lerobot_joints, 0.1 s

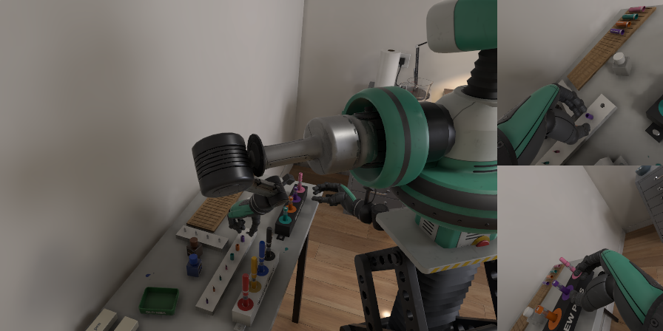R joints 19 17 -79 88 109 47 4, 389 140 73, 45 87 -21, 89 -46 1, 26, tips 15 26 124, 24 68 126, 7 68 125, -10 40 66, -22 39 59. L joints 67 98 -115 132 9 -58 113, 282 406 68, -1 -1 -100, -77 -64 1, 20, tips 15 -29 124, 24 -64 126, 6 -65 125, -10 -40 66, -21 -39 60. Torso joints 323. Base. Camera -552 608 840, 82 -20 -54, -24 -97 0
{"right_j1.pos": 18.8, "right_j2.pos": 17.0, "right_j3.pos": -78.5, "right_j4.pos": 87.9, "right_j5.pos": 108.7, "right_j6.pos": 47.2, "right_j7.pos": 3.7, "right_grip.pos": 27, "right_thumb_x.pos": 15.4, "right_thumb_y.pos": 26.3, "right_thumb_z.pos": 124.3, "right_index_x.pos": 24.3, "right_index_y.pos": 67.8, "right_index_z.pos": 125.5, "right_middle_x.pos": 6.6, "right_middle_y.pos": 67.5, "right_middle_z.pos": 125.1, "right_ring_x.pos": -10.0, "right_ring_y.pos": 40.0, "right_ring_z.pos": 65.6, "right_little_x.pos": -21.7, "right_little_y.pos": 38.8, "right_little_z.pos": 59.2, "left_j1.pos": 66.9, "left_j2.pos": 98.2, "left_j3.pos": -115.3, "left_j4.pos": 132.1, "left_j5.pos": 8.5, "left_j6.pos": -58.0, "left_j7.pos": 112.6, "left_grip.pos": 21, "left_thumb_x.pos": 15.4, "left_thumb_y.pos": -29.4, "left_thumb_z.pos": 124.4, "left_index_x.pos": 23.5, "left_index_y.pos": -64.1, "left_index_z.pos": 125.5, "left_middle_x.pos": 6.3, "left_middle_y.pos": -64.6, "left_middle_z.pos": 125.3, "left_ring_x.pos": -9.6, "left_ring_y.pos": -40.2, "left_ring_z.pos": 66.2, "left_little_x.pos": -21.4, "left_little_y.pos": -38.9, "left_little_z.pos": 59.5, "t1.pos": 322.9, "forward.pos": 0.0, "left.pos": 0.0, "turn_left.pos": 0.0}

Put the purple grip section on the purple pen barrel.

{"right_j1.pos": 19.6, "right_j2.pos": 14.0, "right_j3.pos": -78.1, "right_j4.pos": 84.9, "right_j5.pos": 109.1, "right_j6.pos": 46.6, "right_j7.pos": 3.3, "right_grip.pos": 27, "right_thumb_x.pos": 15.3, "right_thumb_y.pos": 26.4, "right_thumb_z.pos": 124.3, "right_index_x.pos": 24.2, "right_index_y.pos": 67.7, "right_index_z.pos": 125.5, "right_middle_x.pos": 6.2, "right_middle_y.pos": 67.6, "right_middle_z.pos": 125.8, "right_ring_x.pos": -10.0, "right_ring_y.pos": 40.0, "right_ring_z.pos": 65.7, "right_little_x.pos": -21.5, "right_little_y.pos": 39.0, "right_little_z.pos": 58.8, "left_j1.pos": 66.6, "left_j2.pos": 96.3, "left_j3.pos": -115.6, "left_j4.pos": 129.5, "left_j5.pos": 8.2, "left_j6.pos": -57.0, "left_j7.pos": 113.7, "left_grip.pos": 21, "left_thumb_x.pos": 15.4, "left_thumb_y.pos": -29.5, "left_thumb_z.pos": 124.4, "left_index_x.pos": 23.5, "left_index_y.pos": -64.9, "left_index_z.pos": 125.4, "left_middle_x.pos": 6.3, "left_middle_y.pos": -64.6, "left_middle_z.pos": 125.3, "left_ring_x.pos": -9.6, "left_ring_y.pos": -40.3, "left_ring_z.pos": 66.3, "left_little_x.pos": -21.3, "left_little_y.pos": -38.9, "left_little_z.pos": 59.2, "t1.pos": 322.8, "forward.pos": 0.1, "left.pos": 0.0, "turn_left.pos": 0.0}
